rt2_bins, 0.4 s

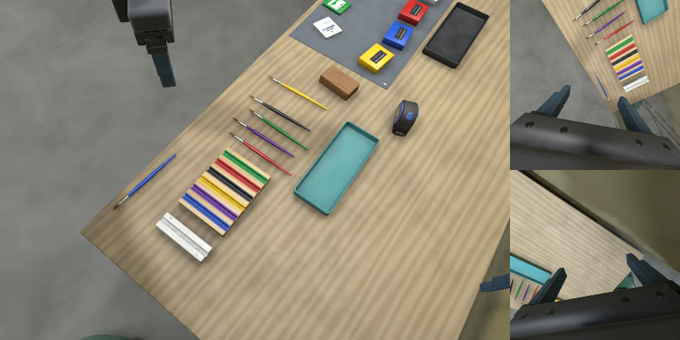R 864 142 246, 0 0 -100, 0 -100 0, 110. L 477 594 285, 0 0 -100, 3 -100 0, 87. Camera 548 190 679, 9 43 -90, 99 -14 3

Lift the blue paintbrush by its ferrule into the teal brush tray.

0 128 127 128 128 128 128 0 88 96 91 128 128 165 203
